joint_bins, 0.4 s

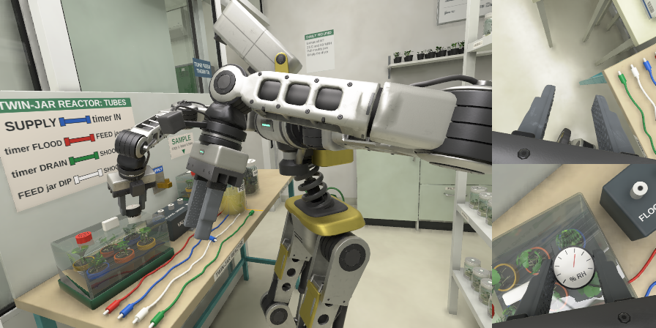R joints 101 -2 -108 67 -94 94 129, 523 -25 163, 22 -39 -89, -88 -48 -1, 42. L joints 90 94 -70 136 -97 91 56, 346 370 245, 40 12 -91, 27 -96 -1, 42. Torso joints 439. Base. Camera 341 746 408, -20 -96 -21, -97 23 -10

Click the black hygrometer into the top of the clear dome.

126 127 126 125 127 127 127 75 128 128 128 128 128 128 128 98 128 128 128 128
